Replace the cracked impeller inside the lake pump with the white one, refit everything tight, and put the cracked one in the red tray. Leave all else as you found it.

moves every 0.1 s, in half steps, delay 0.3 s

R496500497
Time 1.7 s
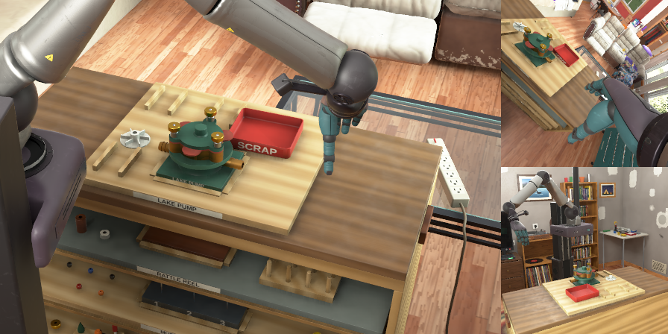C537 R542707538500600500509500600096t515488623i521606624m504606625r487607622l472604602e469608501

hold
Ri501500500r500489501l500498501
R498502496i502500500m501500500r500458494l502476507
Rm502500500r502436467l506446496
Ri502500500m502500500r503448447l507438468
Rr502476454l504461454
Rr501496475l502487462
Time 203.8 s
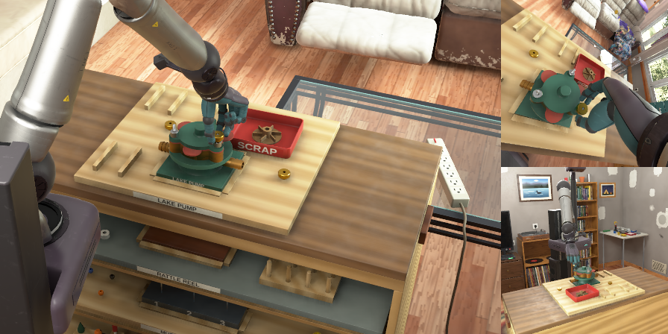C537 R493745602496599490543510590030t515524624i523569625m507569625r490540566l479539559e447625529

R499498494504350503500e614588506
R499500494501346502500
R498500492501344502500
R498502492500342500500
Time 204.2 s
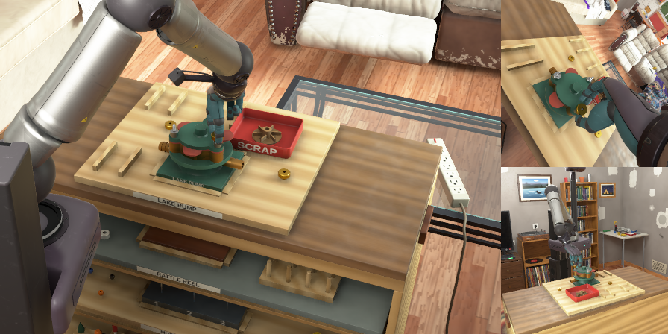C537 R493745602502599490476510596030t515524624i523569625m507569625r490540566l479539559e466633518

R498502492500342500500
R498502492498342501500
R498502492498344501500t500502501i500496500m500496500
R498502492496344500500t500504501i500495500m500495500
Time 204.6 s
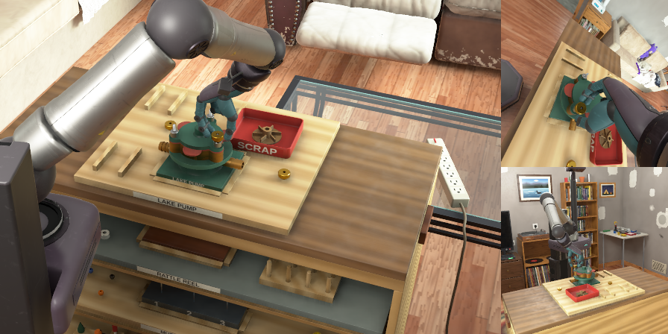C537 R493744602509600496410510543030t515524624i523569625m507569625r490540566l479539559e479645521

R498500492497346499500i500495500m500494500
R497500495497382499500t500505500i500500499m500500499
R500500496497434499500t500504499i500497499m500498499
R500500496497512499500t501509497i500495498m500496498r500500497l500500498
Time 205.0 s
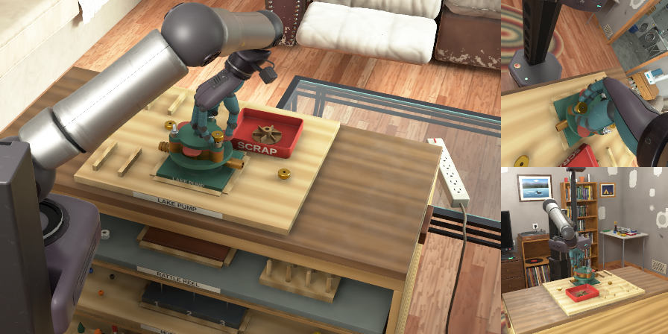C537 R493745602509600504406510468027t515526625i523567626m506567626r490540566l479539559e483655533

R498500496500580500500t501510497i499493499m500493498l501500497
R499500498500626500500t500508498i499496499m500494498r500500497
R499500498500648500500t501509497i499496499m499494498r500500497l501501497
R498500501500654500500t502511497i499495499m499493498r500500497
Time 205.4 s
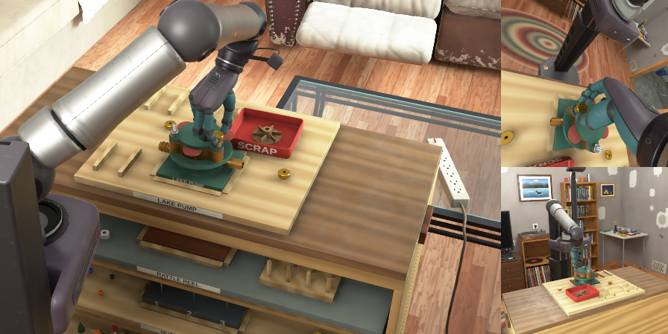C537 R493745602507600506427509432021t515529624i524565625m506566625r490540565l479539558e481656539

R498500501501656502500t503513496i499494498m500492497l500500498
R498500501503658501500t503514496i499493498r500500497l500500498
R500500500503658501500t502514496l500500498
R500500500502658499500t501512497m500494498r500501497l500501498
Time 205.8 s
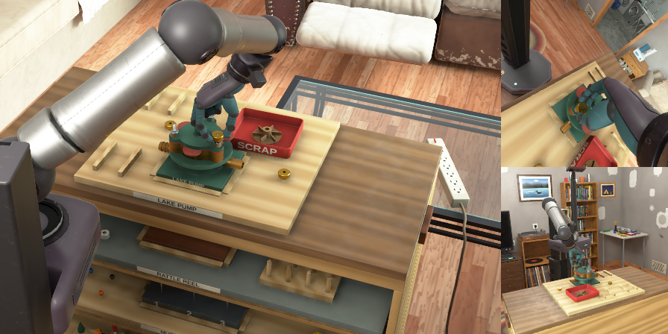C537 R493745602510599498401510504020t515530624i524565625m506565625r490540561l479540555e482652530

R502500499502656499500t500510497i499495499m499495498l500501498
R502500499502656499500
R503500496502654499500t501513496r500501499l500501499
R503500496502638499500t501515495i499495498m500495498
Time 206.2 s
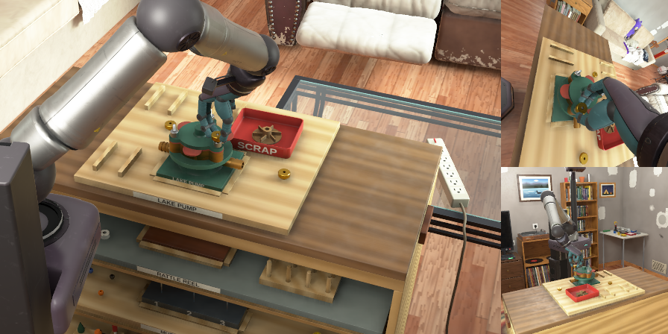C537 R493745602505599491440510580020t516529624i524564625m507564625r490541558l479540552e476641519

R503500496502618499500t502516495i499494498r499501499
R503500496502600499500m500494498r499501499e400478599
R503500496501590497500t502515496e397488607
R503500496501584497500
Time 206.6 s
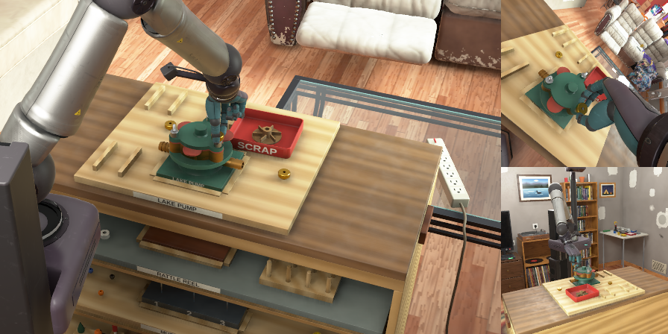C537 R493745602497599490519510598019t515529624i524563625m506564624r490542557l478541551e460629521

R501500497499582498500e385512619
R501500497499580498500
R503502496499584498500e385536619
R502502495497592499500
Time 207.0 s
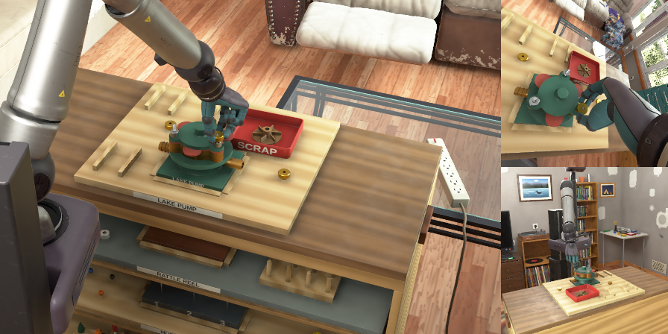C537 R493745602493600493565510575019t515529624i524563624m506564624r490542556l478542551e443625532

R502500495497602499500
R502500495496616497500
R502500495496632497500
R500500496496646497500
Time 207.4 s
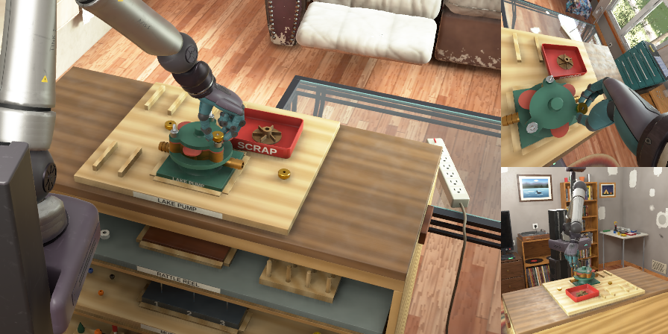C537 R493745602490599498593510536019t515529624i524563624m506564624r490542556l478542551e425627547

R500500496496652497500
R499502494497656499500
R497502495497656499500
R497502495496656502500
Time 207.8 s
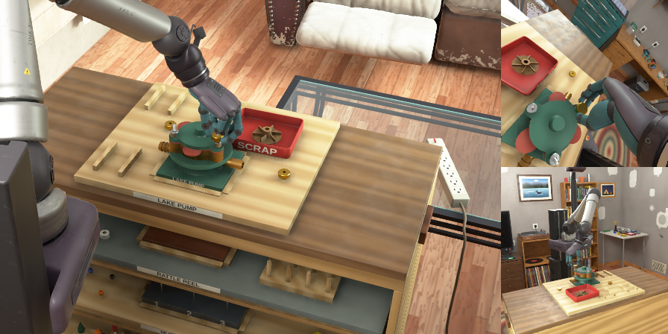C537 R493745602491599505592510463019t515529624i524563624m506563624r490542556l478542551e407639564

R497502495497654504500
R497502495497654504500
R498502496499654503500t503514496r500501500
R498502496497630504500t501507498i499497499m500497499
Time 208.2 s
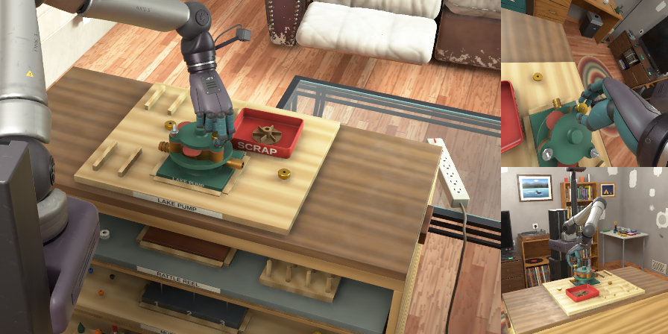C537 R493745602499599510531510405019t514530624i524563625m506564625r490542556l478542551e408655578

R498500496498590505500t500499500i500501500m500501500r500499500
R498500496500548504500t500497500i500502500m500502500r500499500
Rt500496500i500503500m500503500
R498502496501508502500
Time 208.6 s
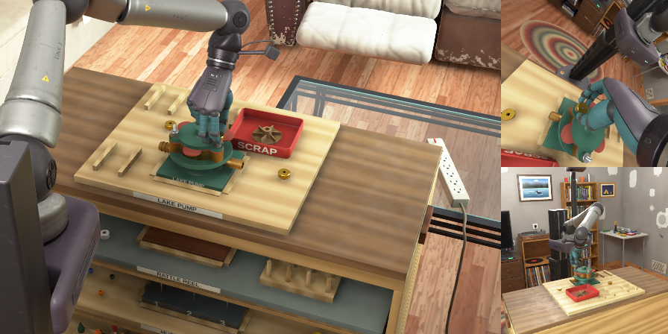C537 R493745602506599508453510413020t514530624i524564625m505565625r490543556l478542551e422664583

R498502496
Rt501499500m500501500r500499502l500499502
Rt501499500i500501500r500499506l500499503
R500502496500488500500m501501500l501497504
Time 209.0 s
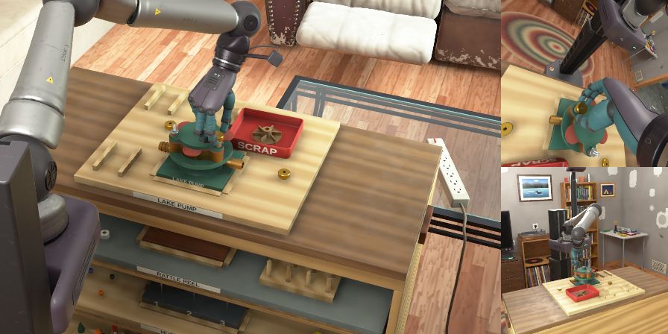C537 R493745602506600507440509420027t514526624i524567625m506568625r490542556l478542551e427665583

R500502496500446500500i500501500l501499505
R500502496500398500500i500501501r500500502
R498500496500364500500r500500502l500500503
R501498497501348497500r500500502
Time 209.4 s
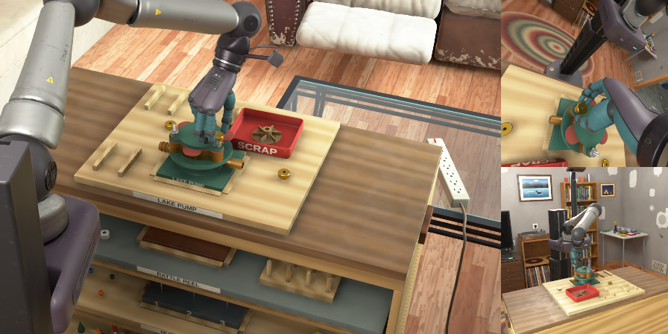C537 R493745602505600507443509419029t514525624i524568625m506569625r490541562l478539555e427665583

R501498497499344498500r500500502l500500502
R501498497499342498500r500500502
R502498499499342498500
R502500499499342498500
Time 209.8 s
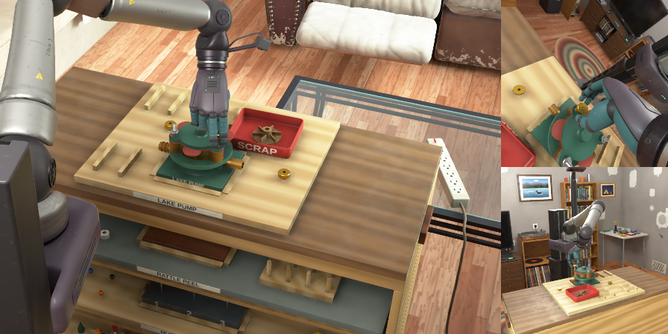C537 R493745602499599510511510401029t515525624i524569626m506569625r490541564l478539558e416660582

R502500499500342500500t500499501
R500500500499344498500
R500498500502356499500
R500500500504370498500
